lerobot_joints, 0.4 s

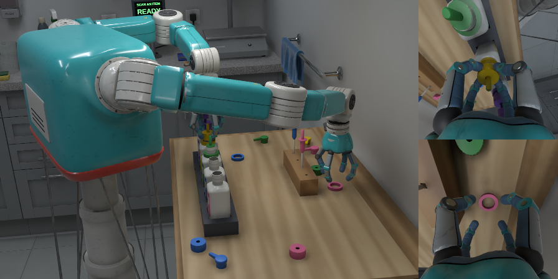R joints 69 38 -73 53 -96 76 -84, 587 -289 59, 0 0 -100, 36 -93 0, 60, tips 0 -37 123, 36 0 123, 0 37 123, -36 0 123. L joints 92 16 -82 100 -91 80 -79, 322 -45 161, -1 0 -100, -100 2 1, 28, tips 0 20 121, 21 0 121, 0 -21 122, -21 0 121. Torso joints 534. Base. Camera -357 -1292 730, 44 81 -38, 87 -50 -5
{"right_j1.pos": 69.1, "right_j2.pos": 38.4, "right_j3.pos": -73.4, "right_j4.pos": 52.7, "right_j5.pos": -95.5, "right_j6.pos": 76.2, "right_j7.pos": -83.7, "right_grip.pos": 48, "right_thumb_x.pos": 0.0, "right_thumb_y.pos": -36.7, "right_thumb_z.pos": 123.3, "right_index_x.pos": 36.4, "right_index_y.pos": 0.0, "right_index_z.pos": 123.3, "right_middle_x.pos": 0.0, "right_middle_y.pos": 36.8, "right_middle_z.pos": 123.4, "right_ring_x.pos": -36.4, "right_ring_y.pos": 0.0, "right_ring_z.pos": 123.3, "left_j1.pos": 91.7, "left_j2.pos": 16.1, "left_j3.pos": -82.3, "left_j4.pos": 100.5, "left_j5.pos": -90.5, "left_j6.pos": 80.3, "left_j7.pos": -79.0, "left_grip.pos": 22, "left_thumb_x.pos": 0.0, "left_thumb_y.pos": 20.3, "left_thumb_z.pos": 121.1, "left_index_x.pos": 20.6, "left_index_y.pos": 0.0, "left_index_z.pos": 121.1, "left_middle_x.pos": 0.0, "left_middle_y.pos": -20.8, "left_middle_z.pos": 121.7, "left_ring_x.pos": -20.6, "left_ring_y.pos": 0.0, "left_ring_z.pos": 121.2, "t1.pos": 534.4, "forward.pos": 0.0, "left.pos": 0.0, "turn_left.pos": 0.0}

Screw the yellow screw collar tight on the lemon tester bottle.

{"right_j1.pos": 67.9, "right_j2.pos": 35.9, "right_j3.pos": -73.9, "right_j4.pos": 49.0, "right_j5.pos": -96.0, "right_j6.pos": 74.2, "right_j7.pos": -85.3, "right_grip.pos": 48, "right_thumb_x.pos": 0.0, "right_thumb_y.pos": -36.8, "right_thumb_z.pos": 123.3, "right_index_x.pos": 36.4, "right_index_y.pos": 0.0, "right_index_z.pos": 123.2, "right_middle_x.pos": 0.0, "right_middle_y.pos": 37.2, "right_middle_z.pos": 123.3, "right_ring_x.pos": -36.4, "right_ring_y.pos": 0.0, "right_ring_z.pos": 123.1, "left_j1.pos": 91.7, "left_j2.pos": 16.1, "left_j3.pos": -82.2, "left_j4.pos": 100.5, "left_j5.pos": -90.5, "left_j6.pos": 80.3, "left_j7.pos": -73.0, "left_grip.pos": 22, "left_thumb_x.pos": 0.0, "left_thumb_y.pos": 22.4, "left_thumb_z.pos": 121.3, "left_index_x.pos": 21.5, "left_index_y.pos": 0.0, "left_index_z.pos": 121.8, "left_middle_x.pos": 0.0, "left_middle_y.pos": -22.5, "left_middle_z.pos": 122.0, "left_ring_x.pos": -21.9, "left_ring_y.pos": 0.0, "left_ring_z.pos": 121.5, "t1.pos": 534.4, "forward.pos": 0.0, "left.pos": 0.0, "turn_left.pos": 0.0}
